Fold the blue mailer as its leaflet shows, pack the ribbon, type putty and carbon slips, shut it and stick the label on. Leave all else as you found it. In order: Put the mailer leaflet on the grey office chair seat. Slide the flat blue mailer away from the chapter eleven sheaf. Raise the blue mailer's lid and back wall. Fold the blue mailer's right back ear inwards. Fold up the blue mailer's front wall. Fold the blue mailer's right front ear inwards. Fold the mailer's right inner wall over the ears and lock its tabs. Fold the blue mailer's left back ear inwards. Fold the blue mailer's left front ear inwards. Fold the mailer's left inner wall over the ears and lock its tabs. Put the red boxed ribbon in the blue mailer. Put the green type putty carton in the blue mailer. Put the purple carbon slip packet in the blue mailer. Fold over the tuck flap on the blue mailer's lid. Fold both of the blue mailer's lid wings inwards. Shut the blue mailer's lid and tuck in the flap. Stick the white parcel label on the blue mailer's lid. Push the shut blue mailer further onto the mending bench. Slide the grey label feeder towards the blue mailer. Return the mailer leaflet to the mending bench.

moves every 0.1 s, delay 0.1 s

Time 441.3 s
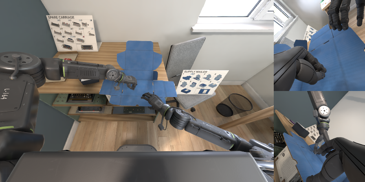C555 R512621315458579545447439558062t512502604i518577605m504576605r489577602l477575592e610598247 L492623343509600502405509470000t511466603i519460605m503459605r490458602l477456592e409549303 E500554

hold
hold
R500502495 L502503513
R501508492 L504508529
R501523494501500500500 L505511540
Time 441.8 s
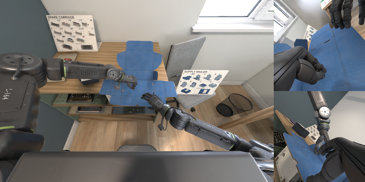C555 R513622314458579545447438558062t512502604i518577605m504576605r489577602l477575592e610598246 L493625348509600502405509470000t511466603i519460605m503459605r490458602l477456592e410552304 E500554

R501535500 L505513540
R500536510 L503517528
R501527517 L502519514501500500500
R501508517499500499500 L500515504
R500489512
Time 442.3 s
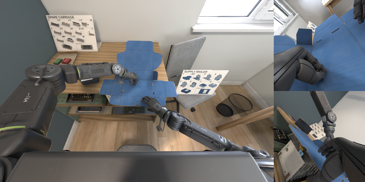C555 R513634318458579546447438558062t512502604i518577605m504576605r489577602l477575592e605603244 L494630359509600503405509470000t512466603i519460605m503459605r490458602l477456592e417562306 E500554

R500474510498500498500 Lt502483493i499507497m501504498
R499466511496500496500 Lt505470483i498515492m501508495
R499464515495500495500 Lt506464476i497518489m501510494
R499465520494500494500 Lt507467478
R499469525494500494500t498504501 Li499517490
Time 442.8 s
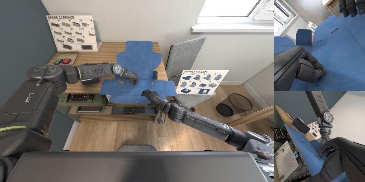C555 R513621324462583541444444561065t515498604i518577605m504576605r489577602l477575592e609594258 L494630360509600503405509470000t511458601i517462604m503459604r490458602l477456592e417562307 E500554

R499473531494500494500t497505501
R499480535494500494500t496507501 Li498518490
R499487539493500493500t496509501
R499496540493500493500t496510501 Li498518489
R499503541493500493500t495510500 Lt506473481i499516491m501510496
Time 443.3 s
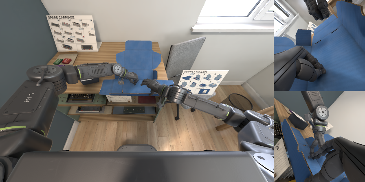C555 R513614338471590532440456567065t515499604i518577605m504576605r489577602l477576591e607586274 L494631360509600503405510470000t511458601i518462604m503458604r490458602l477456592e417562306 E500554

R499512538494499494500e485487530 Lt504480487i499511494m500507497
R499517535495499494500t495508500 Lt503487493i501507497m500505499
R499514524497500496500t496507500 Lt502495497i502502499m501502500
R499507510 Lt500505501i501496502m501500502
R500494491502500502500t496506500 Lt499505501i500495502
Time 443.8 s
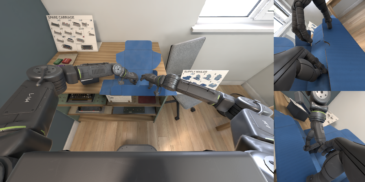C555 R513619350477594525437466569061t513503604i518577605m504576605r489577602l477576591e602582284 L494630360509600503405510470000t512457600i520463604m502459604r490458602l477456592e417562306 E500554

R500486477505500504500t496506500
R500484465507500506500t497504500
R499486459508500507500 L499507497t498503501
R499491455508499508500t499501500 Lm500499501
R499495454508499508500 Lt498504500i501497501
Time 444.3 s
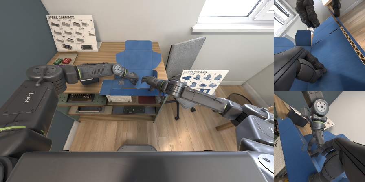C555 R513613337470589533440455566057t510507605i518577605m504576605r489577602l477576591e608585273 L494630360509600504405510470000t512459600i519461604m503460604r490458602l477456592e417562306 E500554

R499493455507499506500t501498500 Li502497501
R502489460504501505500t503502500i500495500m500497500r500498500l500497501 Lt497504500
R516483479497504504500t503504500i500493500m500495500r500495500l500495501
R533481501490507504500t502504500i500493501l500495500
R546484518486509504500t501504500i500494500m500495500r500495500l500498499 Li502496502
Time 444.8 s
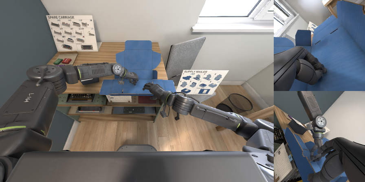C555 R518608324465586536446450567049t512509605i518570605m504572605r489573602l477570593e615584262 L494631360509600503405510470000t512460599i520462604m503460604r490458602l477456592e417562306 E500554

R552490526484511504500t500504500i500494500m500495500r500495500l500501499
R553499527484512505500t500504500i500495500m500495500r500495500l499502498
R553507526485513505500t500504500i500495500m500495500r500495500
R551517522486514505500t500504500i500496500m500495500r500495500 Lt496504501i502495502
R549526515487515505500t500504500i500495500m500496500r500495500l500498499 Lt496504500
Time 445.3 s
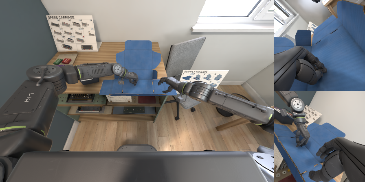C555 R541608335463590522463464586036t513515605i518562605m504565605r489566602l477570592e622569257 L494630360509600503405510470000t512460599i520462604m503460604r490458602l477456592e417562306 E500554

R541534501488516505500t500504500i500496500m499496500r500495500l500495500
R532538486489517504500t500504500i500496500m499496500r500495500l500494500 Li503495501
R518537468491516503500t500504500i500496500m500496500r500495500l500494500
R505532455493514503500t500504500i500496500m500496500r500495500l500494500e505495478
R493524446495511503500t500504500i500496500m500496500r500495500l500494500 Lt495504501
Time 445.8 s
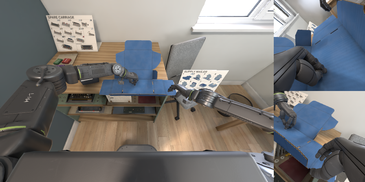C555 R553624327461591517487476596024t513521605i518556605m503558605r490558602l477562591e625567248 L494631360509600503405510470000t512461599i520463604m503460603r490458602l477456592e417562306 E500554

R488516446497509503500t500504500i500496500m500496500r500494500l500495500
R489509462498506502500t500504500i500496500m500496500r500494500l500495500
R493503480t500504500i500495500m500496500r500494500l500495500
R497500494500501500500t500505500i500495500m500496500r500494500l500495500 Li503494502
Rt500505500i500495500m500495500r500494500l500495500
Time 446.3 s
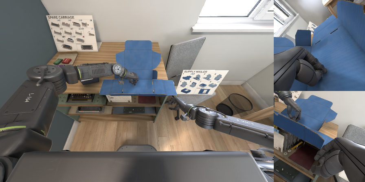C555 R550628313460590518496479598011t513527605i518549605m503552605r489549603l477553592e626565243 L494631360509600503405510470000t511461599i520463604m503460603r490458602l477456592e417562306 E500554

Rt500505500i500495500m500495500r500494500l500495500
Rt500505500i500495500m500495500r500495500l500495500
Rt500505500i500495500m500495500l500495500
R490499504500499500500t500505500m500495500l500495500
R474496513500497500500t500502499m500499500
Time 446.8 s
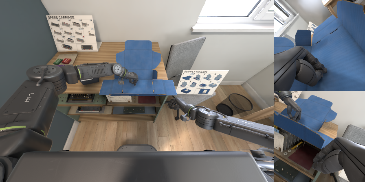C555 R549628313461590518495479598000t513533605i518543606m503544605r489542603l476546592e625566243 L494630360509600503405510470000t511461599i520462604m503460604r490458602l477456592e417562306 E500554

R471492524501493498500t501513495i499493497m500497498l501498500
R484486536504487495500t503526487i498485493m501493496
R498483541507483493500t504529484i498483492m501492496 Li503494502
R501482541509481492500t503519492i498488495m500496499
R495483537509480492500t502507497i499493497m500499500
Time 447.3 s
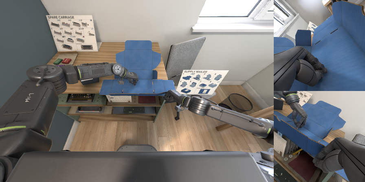C555 R544623327464592516476474594000t511540603i517543606m504542604r489542603l477544592e622572253 L494630360509600503405510470000t511461599i520462604m503460604r490458602l477456592e417562306 E500554

R488485532509480491500t501499500i501497499m499501501
R481487528508479491500i503497499 Lm500499501
R476490523508479491500
R473494518507479491500t501501499
R471498512507479491500
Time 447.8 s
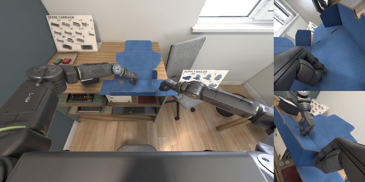C555 R536618339471594517445469578000t511537603i518543606m503543605r489542603l477544592e618573266 L494630360509600503405510470000t512461599i520462604m503460604r490458602l477456592e417562306 E500554

R470502507507479491500
R470506502507479491500m501500500e484499528
R470510496506479491500
R470513490505479491500i500499500
R474512487504482493500m500499499
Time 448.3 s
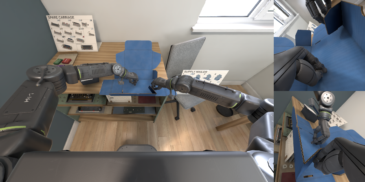C555 R524622340478596517420472553000t511536603i518543606m504543605r489542603l477544592e611573277 L494631359509600503405510470000t512461599i520462604m503460604r490458602l477456592e417562306 E500554

R484508491
R496497496
R508483501
R516472504
R519467506
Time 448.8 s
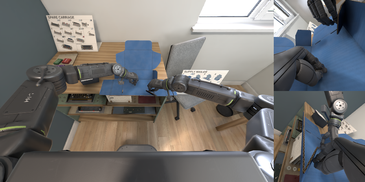C555 R523619339479596517414474545000t511536603i518543606m503543605r489542603l477544592e611571278 L494631359509600503405510470000t512461599i521462604m503460604r490458602l477456592e417562306 E500554

R516468501499503502500t500498501i500502501m500503501r500504501l499504501
R509471493496509506500t500481503i502519503m500514503r499516503l496514503
R504476487494515510500t500462502i502537501m499537502r499533502l497531500
R503482484493518512500t501460499i501537499m500538499r500535500l500532496
R505488484493519513500i498524498r501524498l502522495
